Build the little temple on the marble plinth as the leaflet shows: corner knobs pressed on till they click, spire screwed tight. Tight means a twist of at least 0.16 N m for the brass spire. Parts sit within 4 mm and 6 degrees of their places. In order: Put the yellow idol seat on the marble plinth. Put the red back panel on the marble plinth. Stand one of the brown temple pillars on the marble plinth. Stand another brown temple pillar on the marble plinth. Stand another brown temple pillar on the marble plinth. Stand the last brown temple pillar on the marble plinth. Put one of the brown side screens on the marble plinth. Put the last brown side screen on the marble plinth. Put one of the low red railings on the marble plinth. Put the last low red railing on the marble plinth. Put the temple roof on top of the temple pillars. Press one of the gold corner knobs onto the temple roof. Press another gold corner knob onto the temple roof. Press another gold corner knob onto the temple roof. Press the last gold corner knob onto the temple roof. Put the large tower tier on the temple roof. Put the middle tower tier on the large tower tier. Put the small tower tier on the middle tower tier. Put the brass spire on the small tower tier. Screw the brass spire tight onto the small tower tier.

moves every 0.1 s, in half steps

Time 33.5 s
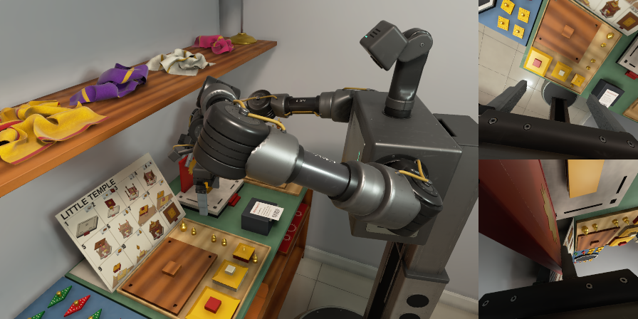C531 R443681539470573439590501457012e524615544 L481635423500600500520500598110e497560365

R500506496
hold
hold
R497506497
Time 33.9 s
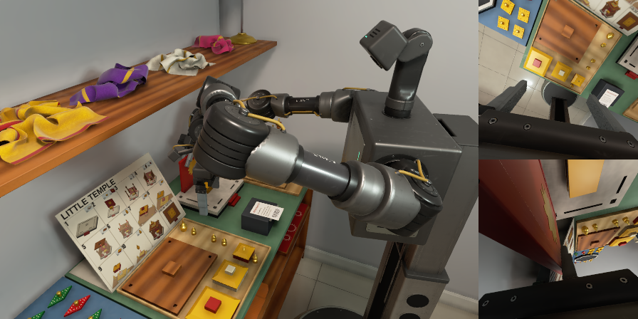C531 R443681540471573439590500457012e524615544 L481635423500600500520500598110e497560365

R495506496
hold
hold
R497506497
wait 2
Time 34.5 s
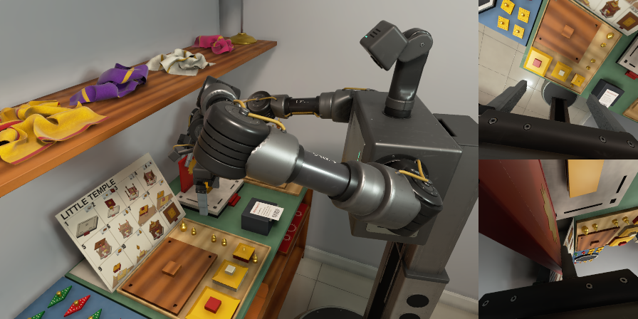C531 R442681539471573439590500457012e523616543 L481635423500600500520500598110e497560365

R502506501
R508506503
R507506505
R506506502
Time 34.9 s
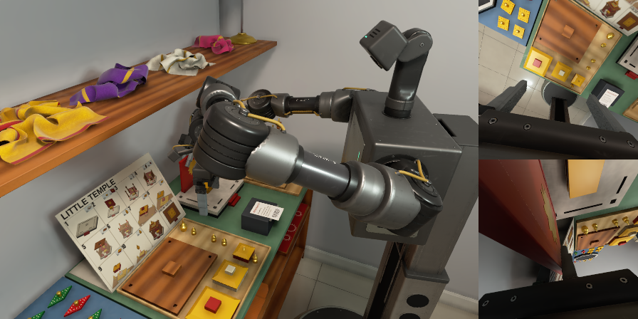C531 R443681540470572438590501457012e524615545 L481635423500600500519500598110e497560365

hold
hold
R502492501
R502480501
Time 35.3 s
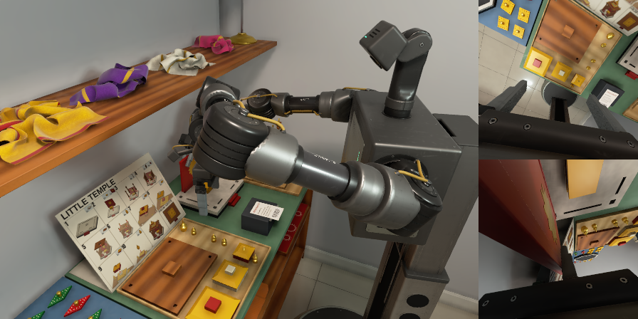C531 R443680540471573438590500457012e524614545 L481635423500600500519500598110e497560365

R502480501
R503488499
hold
hold
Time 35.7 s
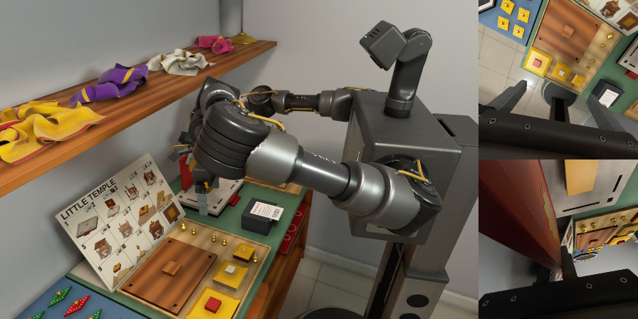C531 R444678540471573438590500457012e524611547 L481635423500600500519500598110e497560365

hold
R494504498
R492508493
R494510493
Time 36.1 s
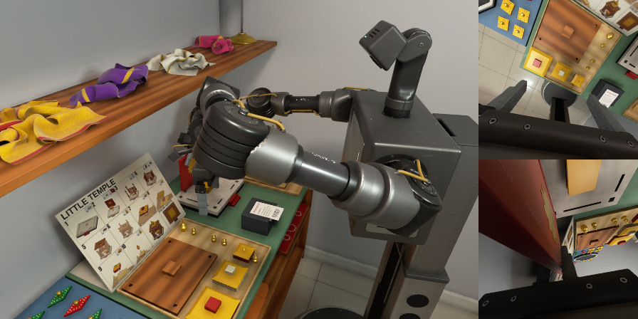C531 R443679539471573438590500457012e524613545 L481635423500600500520500598110e497560365

R497508497
hold
hold
hold
hold
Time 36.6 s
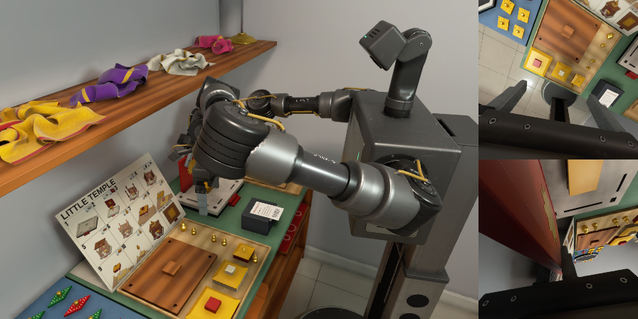C531 R442680539471573438590500457012e523614544 L481635423500600500520500598110e497560365

R500502500
hold
hold
R500500500
hold
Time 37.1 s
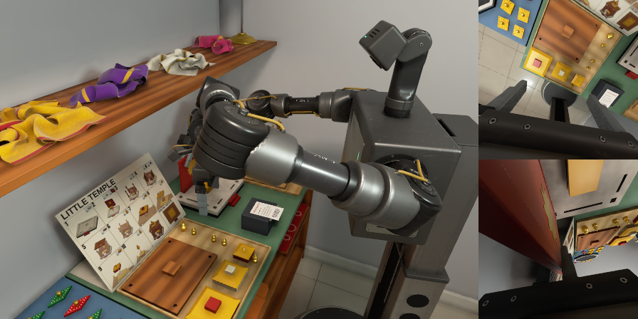C531 R442681539471573438590500457012e523615544 L481635423500600500520500598110e497560365

hold
R500502500
hold
R500504500
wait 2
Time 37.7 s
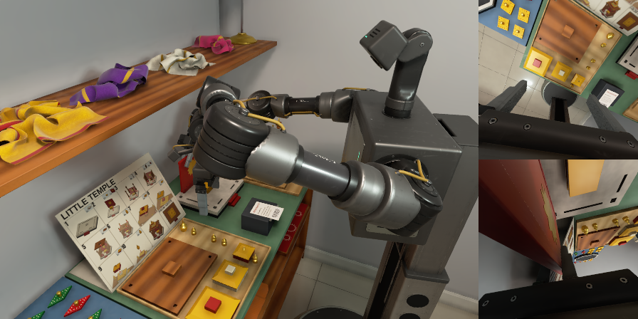C531 R442681539471573438590500457012e523615543 L481635423500600500520500598110e497560365

R500506500
R500508500
hold
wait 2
R496508499
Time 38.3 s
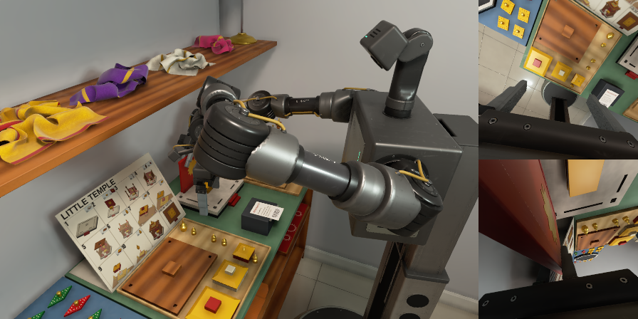C531 R442681539471573438590500457012e523616544 L481635423500600500520500598110e497560365

hold
hold
hold
R501508498
R503508499
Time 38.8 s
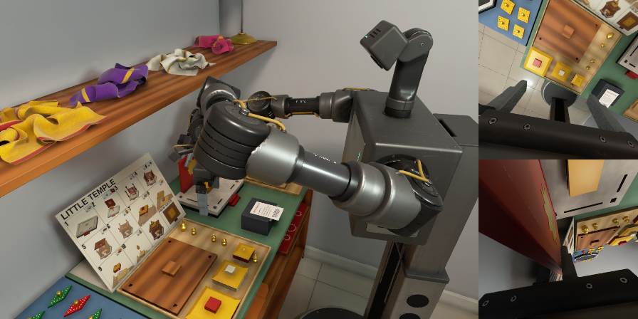C531 R442681539471573438590500457012e523616543 L481635423500600500520500598110e497560365

R504508500
hold
hold
hold
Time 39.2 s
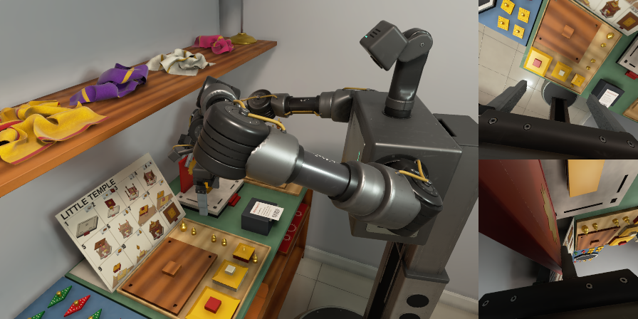C531 R443681539470572438590501457012e524615545 L481635423500600500519500598110e497560365

R500508500
R497508501
hold
R499508502
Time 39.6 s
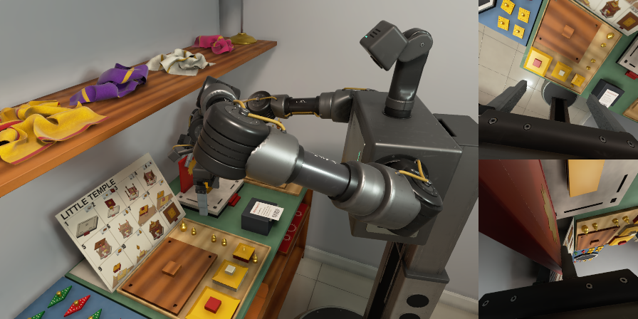C531 R442681539471572438590500457012e523616544 L481635423500600500519500598110e497560365

hold
hold
R499508497
R498508493
hold
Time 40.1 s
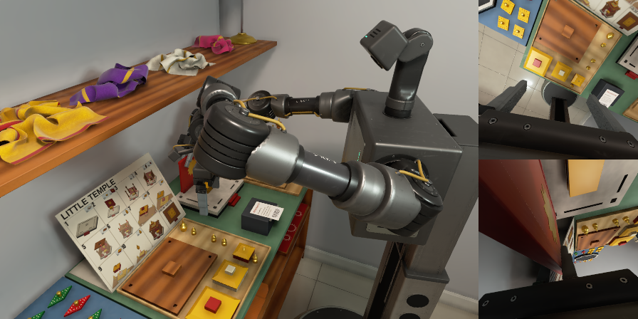C531 R442681539470573438590500457012e523615544 L481635423500600500520500598110e497560365

hold
hold
R497508497
R494508498
hold
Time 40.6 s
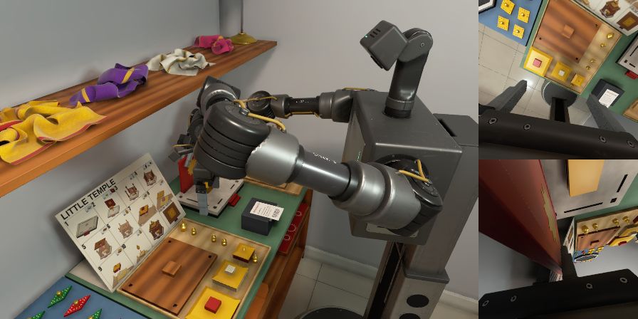C531 R442681539471573438590500457012e523616543 L481635423500600500520500598110e497560365

R495508496
hold
hold
hold
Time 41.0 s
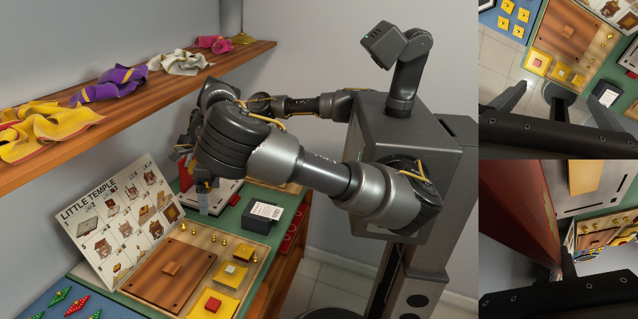C531 R442681539471573438590500457012e523616542 L481635423500600500520500598110e497560365

R502508501
R508508503
R508508503
hold
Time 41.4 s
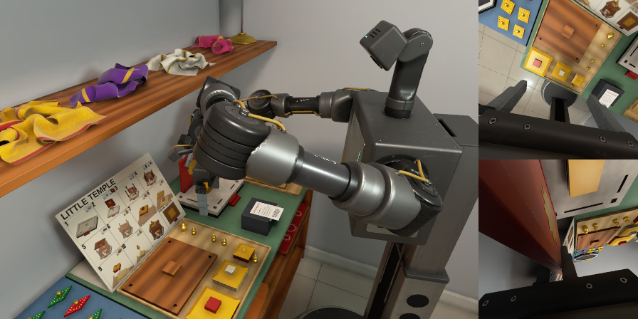C531 R443681539470572438590501457012e524615545 L481635423500600500519500598110e497560365

hold
hold
R502494501
R502482501e494482498
R502480501e496482500
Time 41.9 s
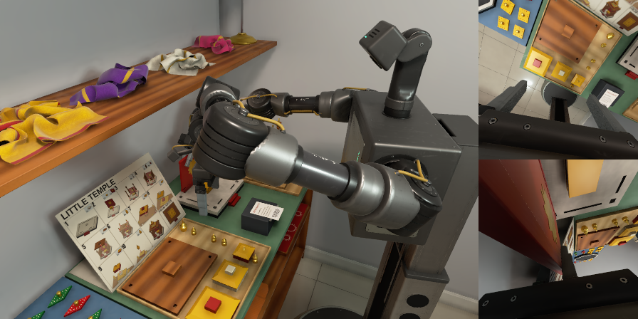C531 R443680540471573438590500457012e524613545 L481635423500600500519500598110e497560365

hold
hold
R501498498
hold
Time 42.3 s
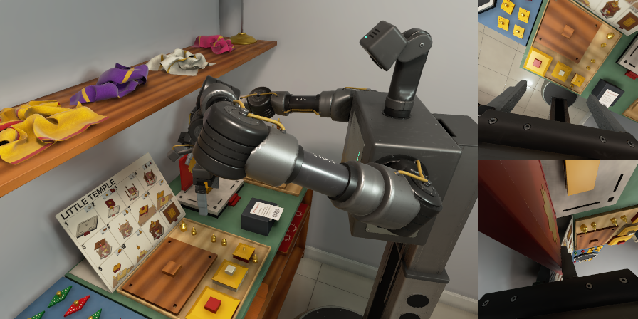C531 R443678540471573438590500457012e524612545 L481635423500600500519500598110e497560365

R500502500
R499504502
R499504502
R499502502
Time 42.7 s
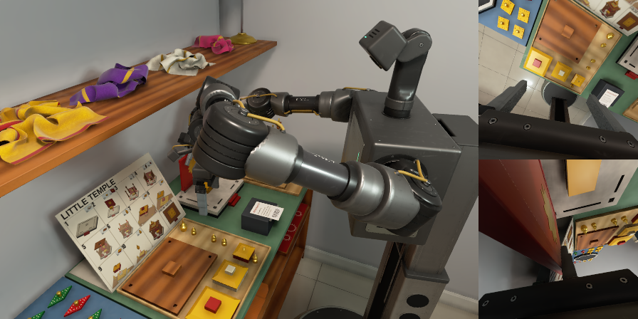C531 R443679540471573438590500457012e524613544 L481635423500600500520500598110e497560365

R499500502500500500500
hold
hold
R502504501
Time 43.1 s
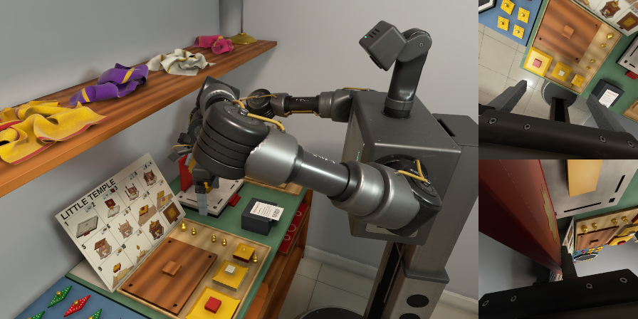C531 R443679540471573438590500457012e523614544 L481635423500600500520500598110e497560365

R502508501
hold
hold
hold
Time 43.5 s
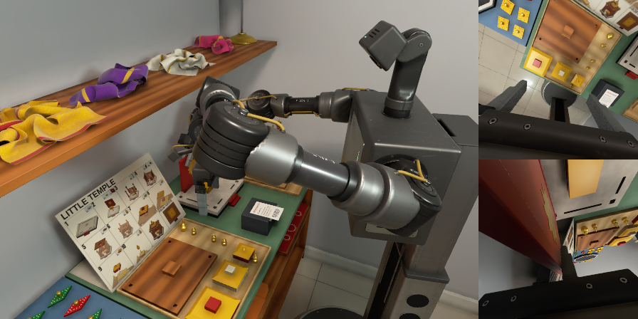C531 R443681540471573438590500457012e523615544 L481635423500600500519500598110e497560365

R500502500
R500504500
hold
hold
R500504500
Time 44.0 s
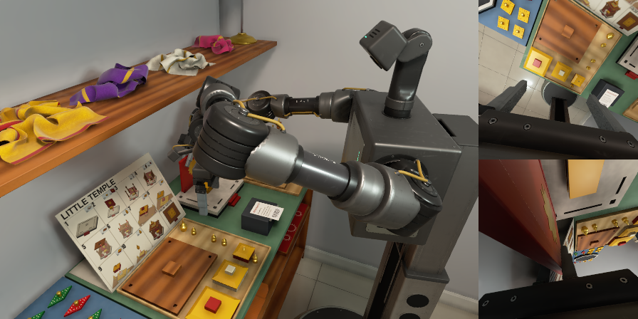C531 R443681540471573438590500457012e523616544 L481635423500600500520500598110e497560365

R500506500
hold
hold
hold
R498506499
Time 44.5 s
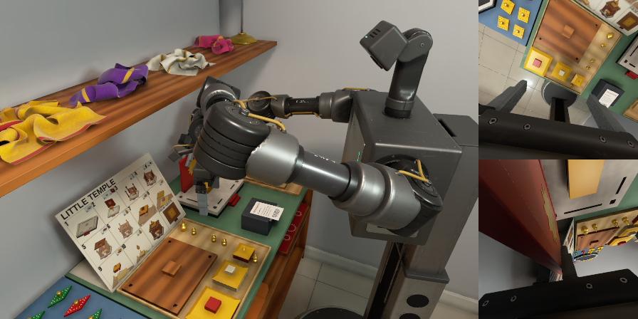C531 R443681540471573438590500457012e524616544 L481635423500600500520500598110e497560365

R496506499
hold
hold
hold
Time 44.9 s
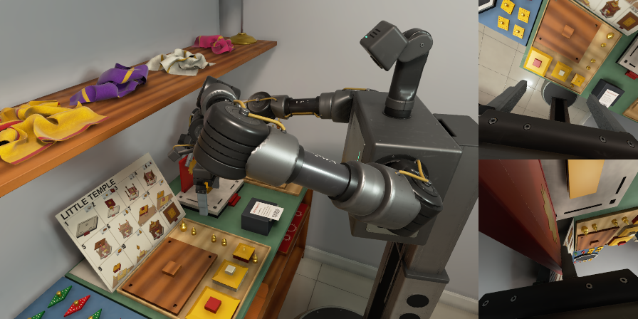C531 R443681540471573438590500457012e523616543 L481635423500600500520500598110e497560365

R501506498e504494508
R504506500e507492511
Re504494508
hold
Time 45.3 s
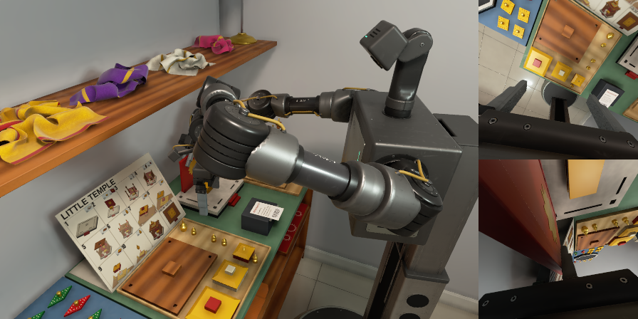C531 R443681540470572438590501457012e524615545 L481635423500600500520500598110e497560365

hold
R500506500
R499506502
hold
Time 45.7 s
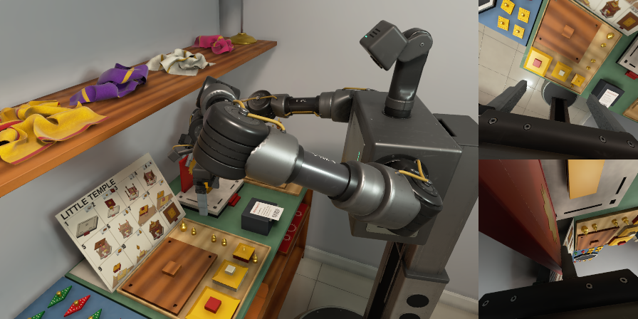C531 R443681540470572438590500457012e524616544 L481635423500600500519500598110e497560365

hold
R499506497
R498506493
hold
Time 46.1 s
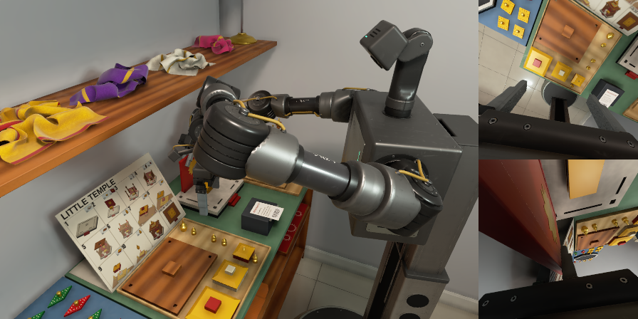C531 R443681540471573438590500457012e524615544 L481635423500600500519500598110e497560365

hold
hold
R497506497
R494506498
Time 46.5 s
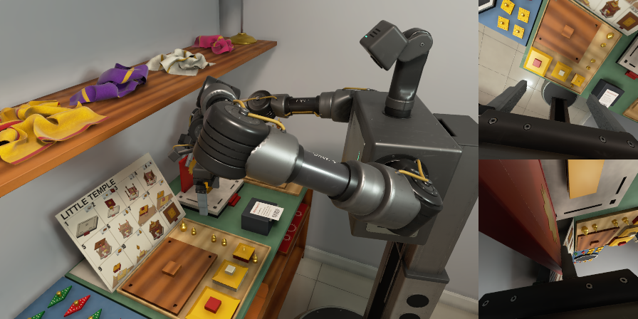C531 R443681540471573438590500457012e524615544 L481635423500600500520500598110e497560365

hold
R495506496
hold
hold
hold
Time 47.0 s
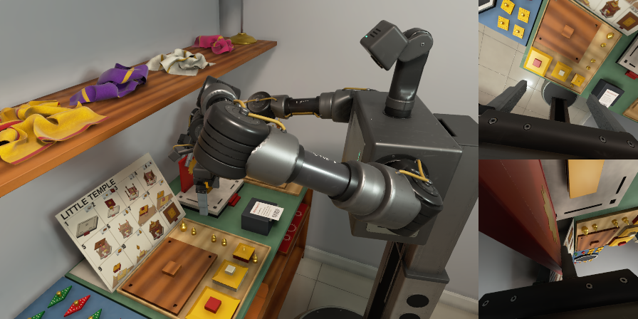C531 R443681540471573438590499457012e523616543 L481635423500600500520500598110e497560365

R502508501
R508508503
R508506503
hold
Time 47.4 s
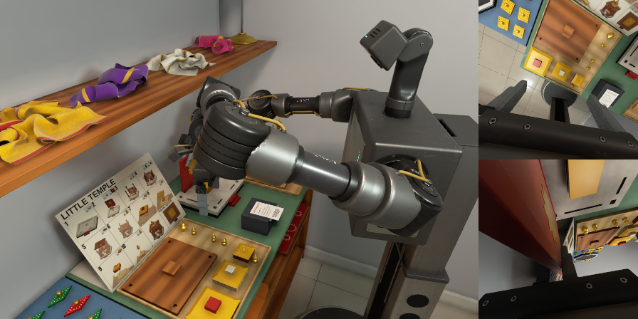C531 R443681540470572438590501457012e524615545 L481635423500600500519500598110e497560365

hold
hold
R502492501
R502480501
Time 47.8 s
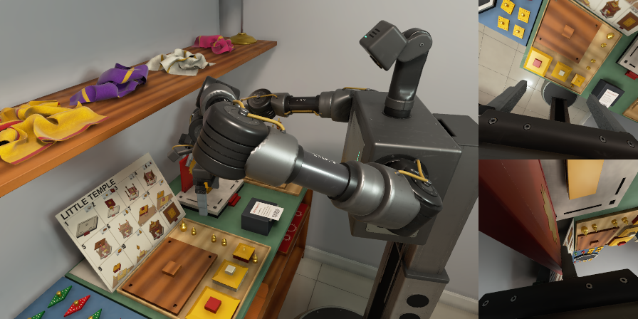C531 R443680540471573438590500457012e524614546 L481635423500600500519500598110e497560365

R502480501
R503488499
hold
hold
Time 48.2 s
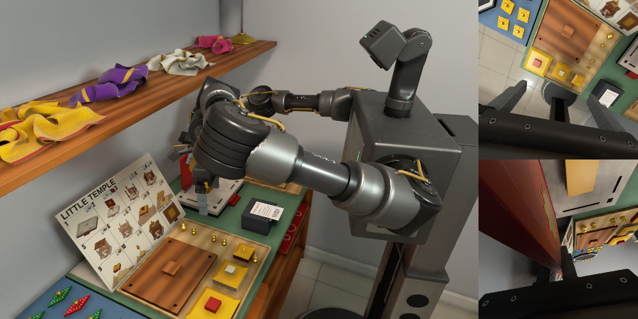C531 R444678540471573438590500457012e524612547 L481635423500600500519500598110e497560365

hold
R494506498
R489508496
R491510495
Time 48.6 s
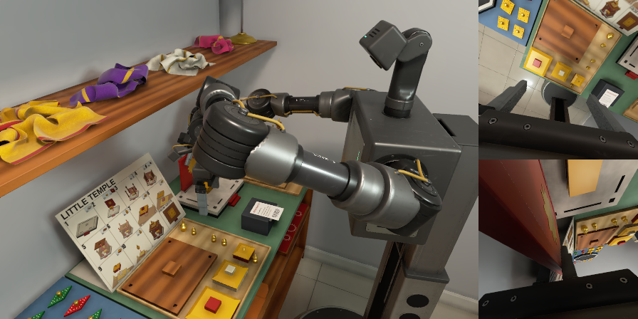C531 R442679540471573438591500458012e524614544 L481635423500600500520500598110e497560365

R496506499
R499504502500502500500
R502502501
hold
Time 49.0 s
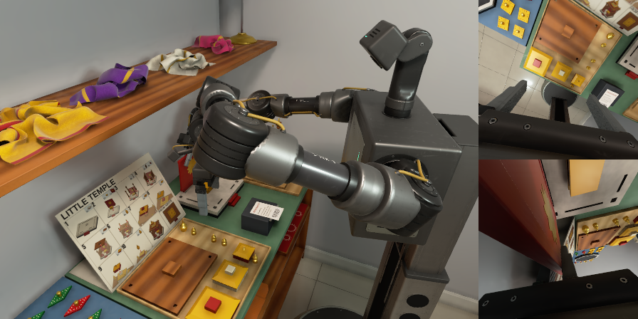C531 R442680540471573439590500457012e523615543 L481635423500600500519500598110e497560365

hold
hold
R502504501
hold
R502504501
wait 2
R499504502
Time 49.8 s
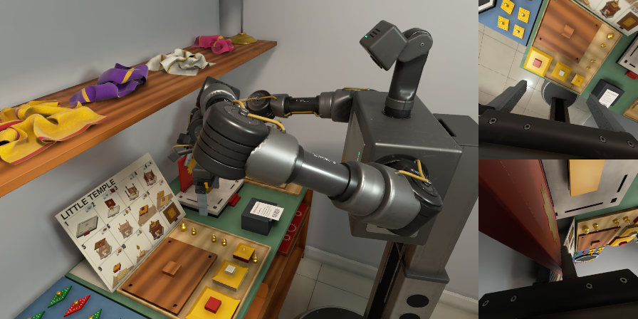C531 R442680540471574439590500457012e523615543 L481635423500600500519500598110e497560365

R497504501
hold
R500504500
hold
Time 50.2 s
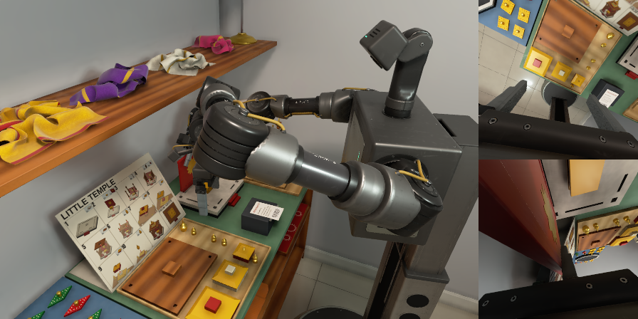C531 R442680540471574439590500457012e523616542 L481635423500600500519500598110e497560365

hold
R502506501
R502508501
hold
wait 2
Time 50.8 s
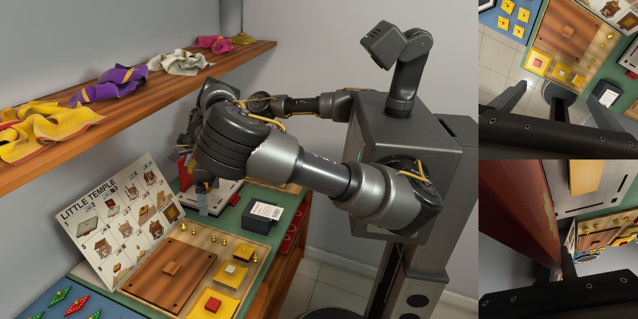C531 R442680540471574439590500457012e523616542 L481635423500600500519500598110e497560365

R499508502e504508506
Re505506508
hold
hold
